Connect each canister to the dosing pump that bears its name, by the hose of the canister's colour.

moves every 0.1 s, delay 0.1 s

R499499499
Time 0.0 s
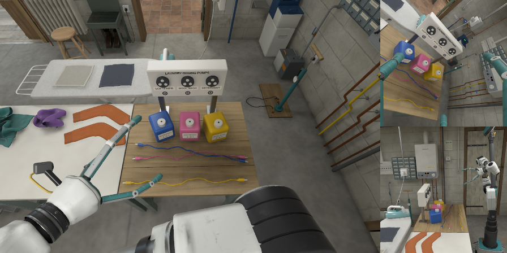C558 R463604300539546580589460480175t500404700i583548700m417548700e526564251

R499498498
R499493497e500494499
R499487497e500488497
R499479496501500500500e500481496
R498473497e500477497
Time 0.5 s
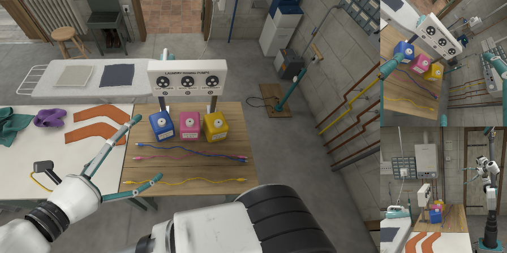C558 R463603302539546580589460480175t500404700i583548700m417548700e526564253

R499467498e500475498
R499466499e500474499
R499468499e501474499
R499470499e500474499
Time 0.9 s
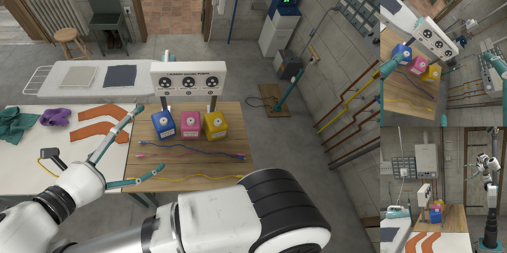C558 R464602308539546580589460480175t500404700i583548700m417548700e528564259

R499472499e500474500
R499472500e500473500
R499471500e500472500
R499471500e501472500
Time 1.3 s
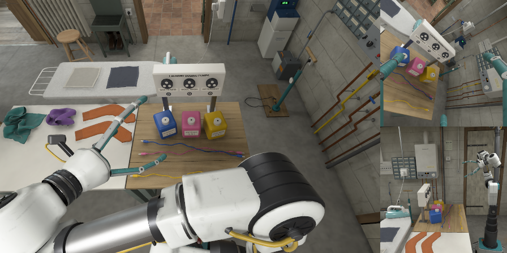C558 R465602315539546580589460480175t500404700i583548700m417548700e529564265

R499470499e501472500
R499472499e501472500
R499470500e501472500
R499471500e501472500
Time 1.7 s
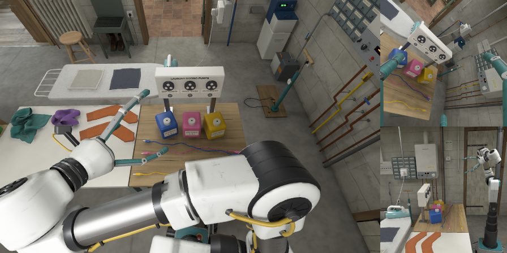C558 R466602320539546580589460480175t500404700i583548700m417548700e529565270

R499471500e500472500
R499472500e500472500
R499471499e500472500
R499471499e500472500
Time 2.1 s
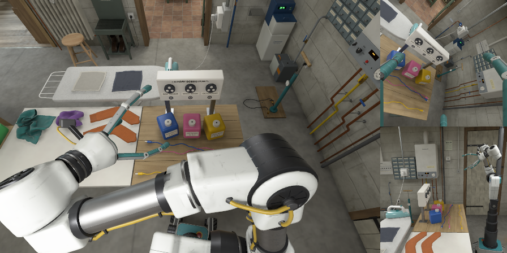C557 R467602323539546580589460480175t500404700i583548700m417548700e530565273

R499472499e500472501
R499475499499500500500e500472501
R499480499e500474501
R499487499e500482501
